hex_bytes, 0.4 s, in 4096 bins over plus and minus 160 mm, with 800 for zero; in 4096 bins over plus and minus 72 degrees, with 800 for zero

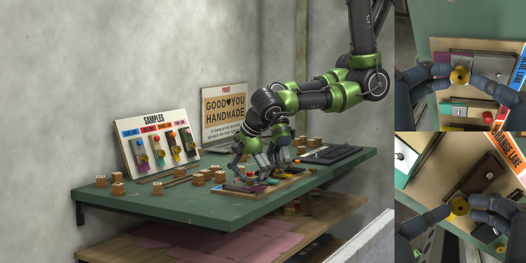R 250 399 1721, -2 100 6, -23 -7 97, 23, tips 0 -21 128, 12 19 130, -12 19 130. L 147 399 1571, 6 100 -4, -79 7 61, 23, tips 0 21 128, 12 -19 130, -12 -20 130. Base. Camera 435, 0 16 99, 100 1 0

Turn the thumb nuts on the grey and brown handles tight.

7FC7FF80580883E34DD198008158148007EC8078007F280880580280A7F27D8525D4180082581D80083280E80083C80D800800800
